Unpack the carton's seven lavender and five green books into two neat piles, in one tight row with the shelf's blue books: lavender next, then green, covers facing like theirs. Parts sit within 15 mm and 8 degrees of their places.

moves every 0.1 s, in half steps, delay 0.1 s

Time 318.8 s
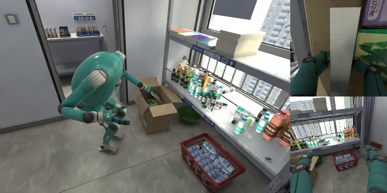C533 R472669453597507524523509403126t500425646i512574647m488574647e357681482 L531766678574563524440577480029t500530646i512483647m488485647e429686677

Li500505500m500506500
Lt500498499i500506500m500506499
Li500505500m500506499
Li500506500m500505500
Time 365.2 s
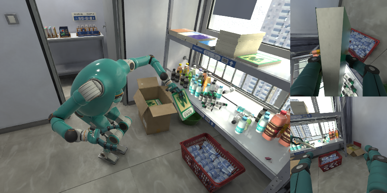C533 R461669399600507503503509400126t500425646i512574647m488574647e354682449 L580685523557554438463584540014t500524645i512493646m488493647e521638623

B524463468
B524464469
B523466470
B521468471
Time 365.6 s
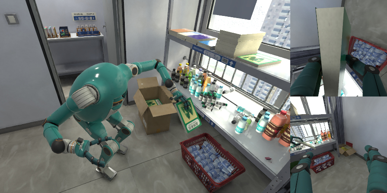C533 R453669379600507495494509401126t500425646i512574647m488574647e351682440 L583685492551554434467584543014t500524645i512493646m488493647e531639601

B519470474
B517473477
B516476479
B514480482
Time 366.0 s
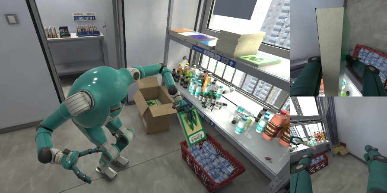C533 R445669361599507487486509401126t500425646i512574647m488574647e348682430 L583685463546555430470584546014t500524645i512493646m488493647e540639576

B511484486
B508487489
B505491492
Lt500473489m500523487 B503496496
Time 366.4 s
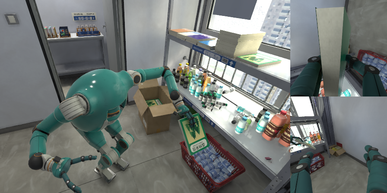C533 R439669351598507482481509402126t500425646i512574647m488574647e345682424 L582685447542554428473584547014t500524645i512493646m488493647e544639561

hold
hold
hold
hold
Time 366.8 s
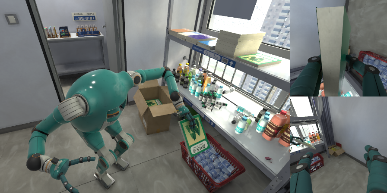C533 R438669350598507481481509402126t500425646i512574647m488574647e345682424 L582685445542554427473584547014t500524645i512493646m488493647e545638560

hold
L501490502497498499500
L511458512493486495500
L520424521488474491500
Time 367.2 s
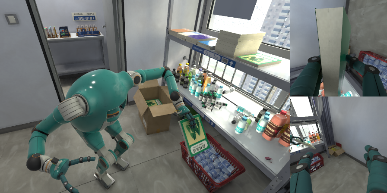C533 R438669349598507481481509402126t500425646i512574647m488574647e345682424 L583682446546553428472585544014t500524645i512493646m488493647e544637560

L523408526484470488500
L526406527484468488500
L527406524486468487500
L527406524488468486500
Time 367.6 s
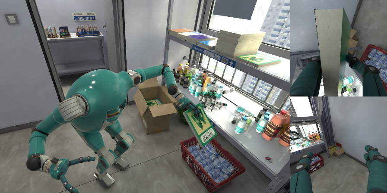C533 R438669349598507481481509402126t500425646i512574647m488574647e345682424 L589662452565542437470591529014t500524645i512493646m488493647e543633563

L525406525488468486500e506484494
L526406527487468484500e509486486
L526406527489468483500e514490479
L527406524491468482500e521500475
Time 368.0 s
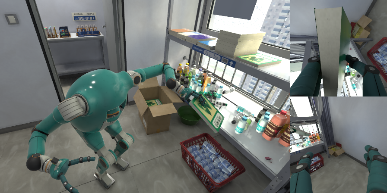C533 R438668349598507481481509402126t500425646i512574647m488574647e345681424 L595643457581531450473595516014t500524645i512493646m488493647e544630561

L527410524491468484500e525504466
L528406526492468481500e527504461
L526408527494468480500e528504455
L527410524495468482500e531504452
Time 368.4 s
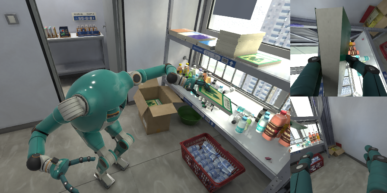C533 R438669349598507481481509402126t500425646i512574647m488574647e345682424 L602621464595517473483598505014t500524645i512493646m488493647e550630552

L527406524495468482500e530498443
L527406524497468481500e529496444
L527406524499468480500e525488446
L526408522499468480500e522482445
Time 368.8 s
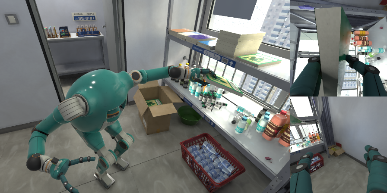C533 R438669349598507481481509402126t500425646i512574647m488574647e345682424 L609601470600505497495600500014t500524645i512493646m488493647e557628540

L526408522499470480500e518480449
L527406524501470481500e515472451
L528406526503468480500e512470455
L525408525503468480500e509472459
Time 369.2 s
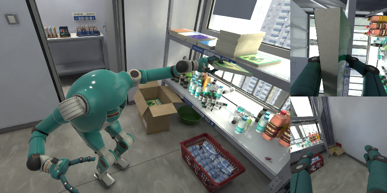C533 R438669349598507481481509402126t500425646i512574647m488574647e345682424 L615581476598493521507600501014t500524645i512493646m488493647e560622528

L523416522504472482500e506468460
L519428519503476485500
L514450513503484489500
L507472505503492494500
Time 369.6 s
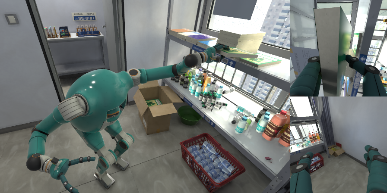C533 R438669349598507481481509402126t500425646i512574647m488574647e345681424 L620567480592484537515599505014t500524645i512493646m488493647e561617522

L504484503503496494500
hold
hold
hold
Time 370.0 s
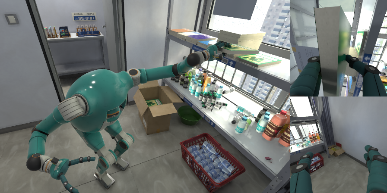C533 R438669349598507481481509402126t500425646i512574647m488574647e345682424 L620564481590482539517598507014t500524645i512493646m488493647e562616520

hold
hold
L497496504i500523486
hold
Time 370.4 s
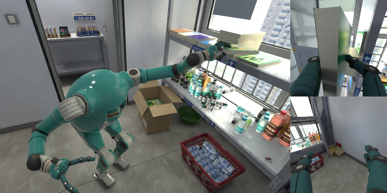C533 R438669349598507481481509402126t500425646i512574647m488574647e345682424 L620564481590482539517598507014t500524645i512493646m488493647e561616520

hold
hold
L533508514503500496500
L567520528503500494500
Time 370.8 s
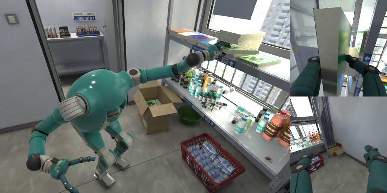C533 R438669349598507481481509402126t500425646i512574647m488574647e345682424 L621564481590481539517598507014t500524645i512493646m488493647e561616520

L581526536503500494500
L577524533503500494500
L574522533503500494500e497506520
L576522532503500494500
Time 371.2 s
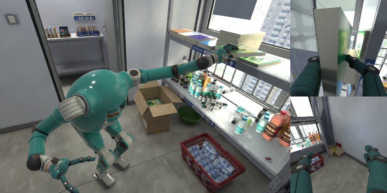C533 R438669349598507481481509402126t500425646i512574647m488574647e345682424 L638570489589478539520598509014t500524645i512493646m488493647e561620525

L574522533
L569524531503502496500
L564522529
L557522526
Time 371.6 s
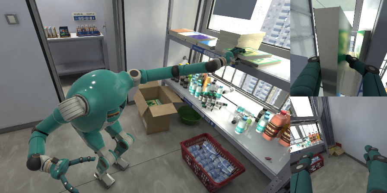C533 R438669349598507481481509402126t500425646i512574647m488574647e345682424 L655576496589476539522597510014t500524645i512493646m488493647e561622527

L550522521500500500500
L543522517
L533522514498500501500
L521524509497500504500
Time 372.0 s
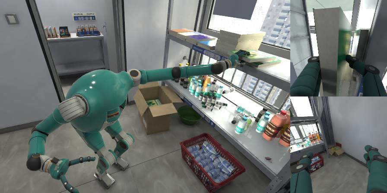C533 R438669349598507481481509402126t500425646i512574647m488574647e345682424 L666582500589477539521597509014t500524645i512493646m488493647e562624524

L512524505498502505500
L505520504498500505500
L501512502499500503500
hold
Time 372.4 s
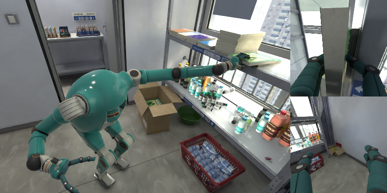C533 R438669350598507481481509402126t500425646i512574647m488574647e345682424 L668588501590482539516598507014t500525645i512494645m488494646e562625523

hold
L498496501i500521488
L498498501498500501500t500478493i500516492m500517492
Lt500492498i500506497m500506497
Lt500501500i500499500m500499500
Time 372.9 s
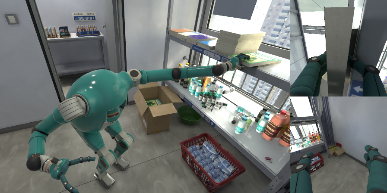C533 R438669349598507481481509402126t500425646i512574647m488574647e345682424 L668588501591484539515599506014t500526646i512494645m488494646e562625524

L499498498502500499500t500502500i500498500m500498500
Lt500502499i500496500m500496500
L500500500t500502499i500495500m500495500
Lt500511499i500480501m500479500
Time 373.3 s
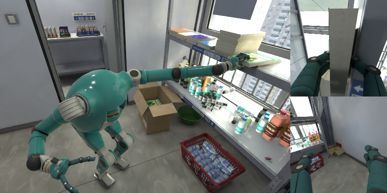C533 R438669349598507481481509402126t500425646i512574647m488574647e345682424 L668588501591483539516599507020t500529646i512492645m488492646e562625524

Lt500521499i500475501m500475501
Lt500524499i500476501m500476501
Lt500524499
Lt500522499m500493500
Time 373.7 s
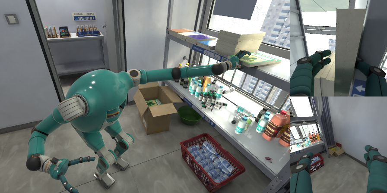C533 R438669349598507481481509402126t500425646i512574647m488574647e345682424 L667586501590482539517598507051t500537645i512470647m488469647e562625523

Lt500522499i500497500
Lt500523499
L505520502t500523498
L502524499t500524498
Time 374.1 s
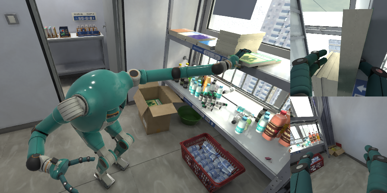C533 R438669349598507481481509402126t500425646i512574647m488574647e345682424 L667585501590482539517598507062t500542645i512463647m488463647e562625523

L495528496t500524497e496502514
L484532491499500507500t500525497
L465532482496500514500t500525497
L451522476493498517500t500514499
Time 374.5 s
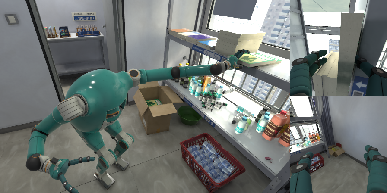C533 R438669349598507481481509402126t500425646i512574647m488574647e345682424 L664587500591483539516599506070t500549645i512463647m488462647e561624526

L435498472492498518500t500487502
L431490469491500521500t500478503
L436488473492500518500t500479502
L446488477488500511500t500486500
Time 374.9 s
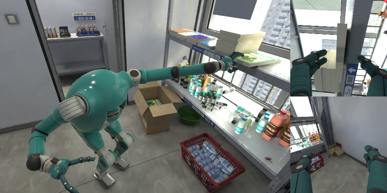C533 R438669349598507481481509402126t500425646i512574647m488574647e345682424 L651589494592498539502600501073t500553645i512463647m488462647e561624527

L469492485461498491500e503500485
L490496494430496472500e504514482
L499500498414496462500e505528479
L500500500407496459500
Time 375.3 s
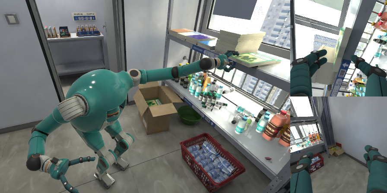C533 R438669349598507481481509402126t500425646i512574647m488574647e345681424 L643587491592505539511592463060t500539645i512463647m488462647e562626523

L499500498407496457500
L501500497407494459500e504534469
L502500499419494464500
L503498501434496470500
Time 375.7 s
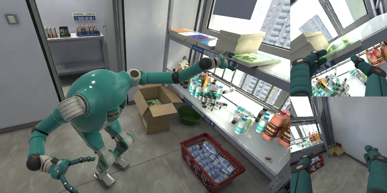C533 R438669349598507481481509402126t500425646i512574647m488574647e345682424 L643587491592505539534540415060t500539645i512463647m488462647e563633516

L512500505463498481500
L524500510
L534500516500500500500e501488506
L542500518
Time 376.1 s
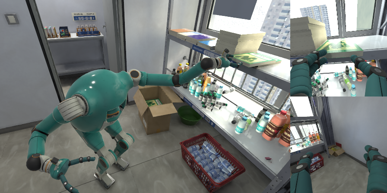C533 R438669349598507481481509402126t500425646i512574647m488574647e345682424 L646587492592505540539515409060t500539645i512463647m488462647e563635514

L548498522500500500500
L551500523
L552500524
L550500521
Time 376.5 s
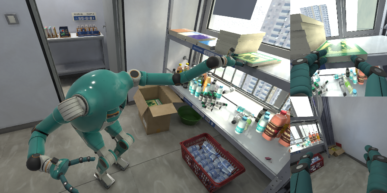C533 R438669349598507481481509402126t500425646i512574647m488574647e345682424 L656587496592505540539515409060t500539645i512462647m488462647e563632514

L544500519m500499500
L538500516
L533500514
L527500513
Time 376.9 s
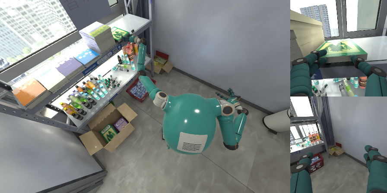C560 R677728385470507595595509529126t500425646i512574647m488574647e656741268 L436647514421505562562515577060t500539645i512462647m488462647e475688418

L484500510
L500500500
L532498474e484516490
L564496450e476528484
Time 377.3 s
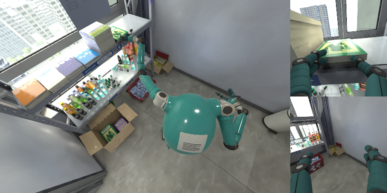C560 R677728385470507595595509529126t500425646i512574647m488574647e656741268 L434647515422505562562515577060t500539645i512462647m488462647e475687418

L576506444498504498500
L572518450496508498500
L556528462492512502500
L538530476488514506500
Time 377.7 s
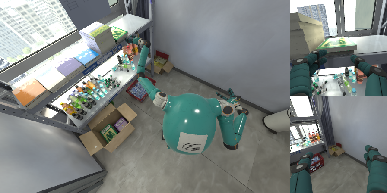C560 R677728385470507595595509529126t500425646i512574647m488574647e656741268 L448648505424506564564516575060t500539645i512462647m488462647e472693415

L520518488490508504500
hold
hold
L500502502
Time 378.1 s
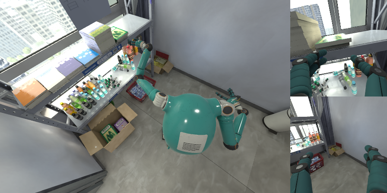C560 R677728385470507595595509529126t500425646i512574647m488574647e656741268 L453652501428508569568522570060t500539645i512462647m488462647e469697413

L502504500498502500500
L514514492494508504500
L526526486488512506500
L530536484484516508500e474514478
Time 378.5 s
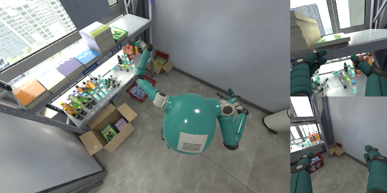C560 R677728385470507595595509529126t500425646i512574647m488574647e656741268 L454653501429508570570524567060t500539645i512462647m488462647e468698412

L530540484484518508500
L530540484484520508500
L530540486484520508500
L530540486484520510500
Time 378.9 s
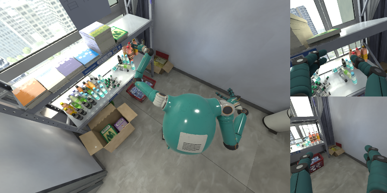C560 R677728385470507595595509529126t500425646i512574647m488574647e656741268 L461661497439513578576535554060t500539645i512462647m488462647e462702407

L530540486484520512500
L530540484486520510500e476508472
L530540484486520510500
L530540486486520512500
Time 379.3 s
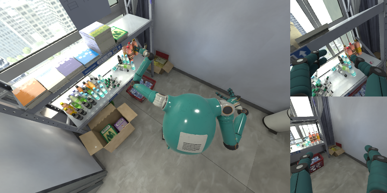C560 R677728385470507595595509529126t500425646i512574647m488574647e656741268 L468670494450518585580547537060t500539645i512462647m488462647e457705401

L528540486486520512500
L528540486488520512500
L530540486488520512500
L530540486488520512500
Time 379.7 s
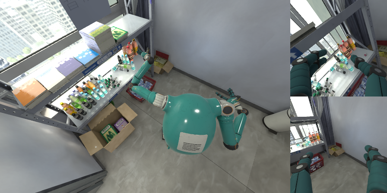C560 R677728385470507595595509529126t500425646i512574647m488574647e656741268 L476680490463522590579559518060t500539645i512462647m488462647e452708394

L530540486488522512500e480500472
L530540486488522514500
L530540486488522514500
L530540486490522514500
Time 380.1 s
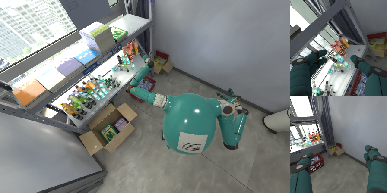C560 R677728385470507595595509529126t500425646i512574647m488574647e656741268 L482688487474527593575566502060t500539645i512462647m488462647e449708389

L530540486490522514500
L530540486490522514500
L530540486492522514500
L530540484492524514500
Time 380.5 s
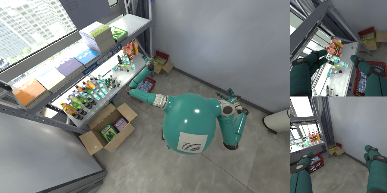C560 R677728385470507595595509529126t500425646i512574647m488574647e656741268 L489697484486531594566574485060t500539645i512462647m488462647e446708384

L530540486492524516500e486490478
L530540486492522516500e488490482
L530540486492522514500e488492482
L530540486494524514500
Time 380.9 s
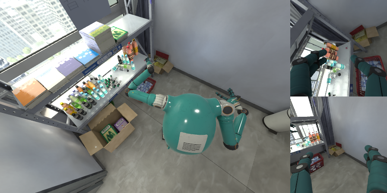C560 R677728385470507595595509529126t500425646i512574647m488574647e656741268 L496706481498536593553579470060t500539645i512462647m488462647e444707380

L530540486494524516500
L530540486494524516500
L528540486496524516500
L528542486496524516500
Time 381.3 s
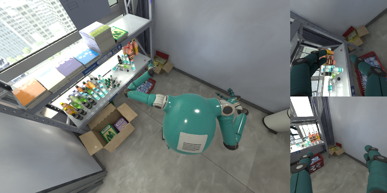C560 R677728385470507595595509529126t500425646i512574647m488574647e656741268 L504716477512541591535584458060t500539645i512462647m488462647e442706376

L530540486496524516500
L530540486496526516500
L530540486498526516500
L528540486498524516500
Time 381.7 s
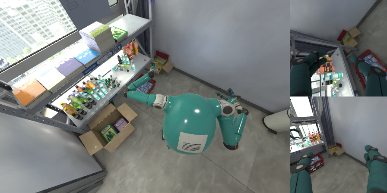C560 R677728385470507595595509529126t500425646i512574647m488574647e656741268 L510724474522544587518586452060t500539645i512462647m488462647e441704375

L528540486498524516500e500486504
L530538486498526516500e500484506
L530540486498526514500e502488508
L530540486500526514500
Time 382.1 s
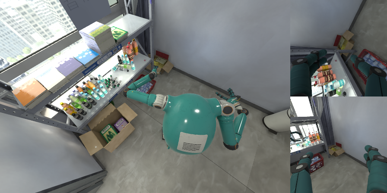C560 R677728385470507595595509529126t500425646i512574647m488574647e656741268 L517733471532549581498586449060t500539645i512462647m488462647e441702376

L528538486502526516500
L530540486500526516500
L528538488500524514500
L518522492500516508500
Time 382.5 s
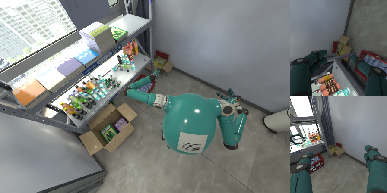C560 R677728385470507595595509529126t500425646i512574647m488574647e656741268 L524742468542552574478585452060t500539645i512462647m488462647e442702378

hold
L500500500
hold
hold
hold
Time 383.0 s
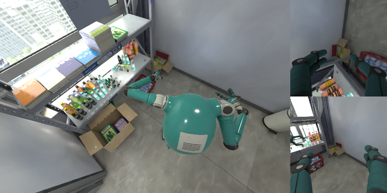C560 R677728385470507595595509529126t500425646i512574647m488574647e656741268 L527744467545554571472584454060t500539645i512462647m488462647e442702379

hold
L500500502
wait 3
B502499499
B509496496
L500502500 B519492492
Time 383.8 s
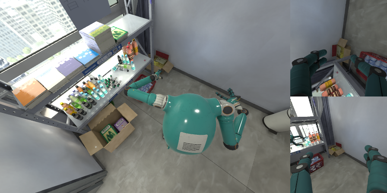C560 R677728385470507595595509529126t500425646i512574647m488574647e656741268 L527744467545554571472584454060t500539645i512462647m488462647e443702380

B529487488
B537483485
B544479481
B551476479
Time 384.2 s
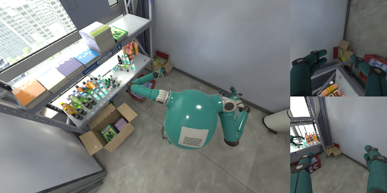C560 R686728392473507596596509526126t500425646i512574647m488574647e661741276 L538745480547554570470584455060t500539645i512462647m488462647e451702395

B556474477
B558473475
B559472474
B559472475
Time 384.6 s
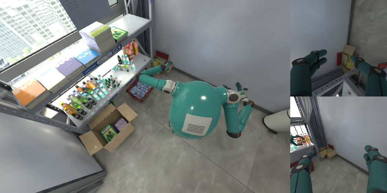C560 R706728406480507598598509519126t500425646i512574647m488574647e673741292 L565745504552554566467584457060t500539645i512462647m488462647e472702426

B557473476
B553474477
B548477479
B542480482
